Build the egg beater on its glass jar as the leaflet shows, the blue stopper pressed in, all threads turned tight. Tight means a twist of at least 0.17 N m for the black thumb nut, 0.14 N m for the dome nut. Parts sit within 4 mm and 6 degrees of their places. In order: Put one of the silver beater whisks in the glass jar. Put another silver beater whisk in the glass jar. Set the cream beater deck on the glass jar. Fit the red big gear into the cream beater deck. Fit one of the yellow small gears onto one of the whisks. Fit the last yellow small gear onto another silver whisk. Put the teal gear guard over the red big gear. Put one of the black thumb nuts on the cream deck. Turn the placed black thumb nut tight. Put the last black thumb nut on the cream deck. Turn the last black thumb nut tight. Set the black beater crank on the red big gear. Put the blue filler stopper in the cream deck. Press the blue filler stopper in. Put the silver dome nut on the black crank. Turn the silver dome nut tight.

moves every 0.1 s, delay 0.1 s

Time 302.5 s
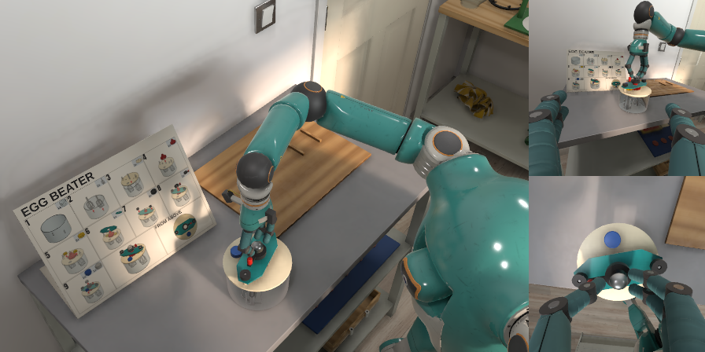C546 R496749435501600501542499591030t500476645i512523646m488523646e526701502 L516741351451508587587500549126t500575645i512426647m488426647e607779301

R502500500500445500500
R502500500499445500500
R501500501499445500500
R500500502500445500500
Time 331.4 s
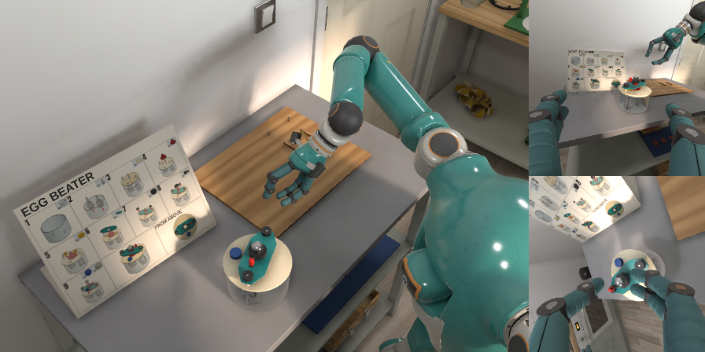C546 R507730454440577477568564536034t500474645i512525647m488526647e560693540 L516741351451508587587500549126t500575645i512426647m488426647e607779301

hold
hold
hold
hold
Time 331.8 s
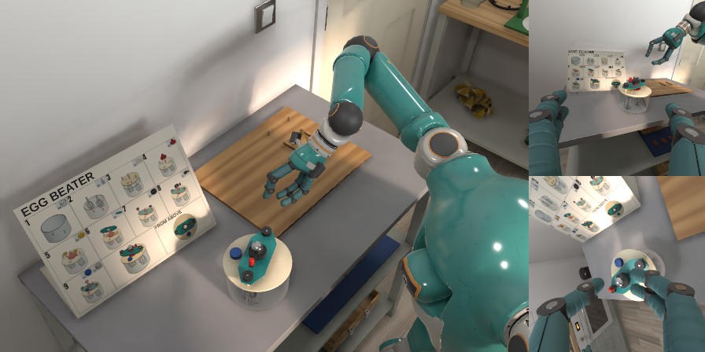C546 R507730454440577477568564536034t500474645i512525647m488526647e560693540 L516741351451508587587500549126t500575645i512426647m488426647e607779301

done
